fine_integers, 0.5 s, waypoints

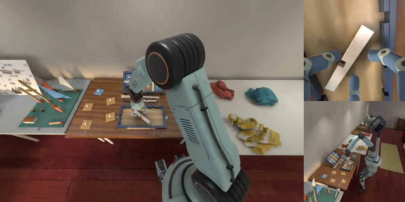R 425 196 53, 0 0 -100, 59 -81 0, 49, tips 0 -32 147, 28 16 147, -28 16 147. Base. Camera 43 193 713, 56 -14 -82, -24 -97 0
42508,19601,5320,-29843,-9718,-1,4892,0,-3243,14664,2833,1615,14652,-2807,1606,14664,0,0,0

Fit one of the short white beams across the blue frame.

42494,19472,2404,-29848,-9696,-12,2332,0,-1913,14665,1732,981,14668,-1707,1006,14664,1,2,0
